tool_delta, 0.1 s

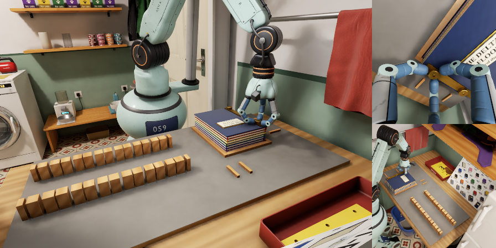R 221 287 645, 0 100 0, -54 0 84, 24, tips 0 -20 132, 17 10 132, -17 10 133. Base. Camera 363, -2 40 92, 100 4 0

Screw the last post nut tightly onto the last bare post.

R500500500500500477490t500505500i496498500m505497500 B500500500
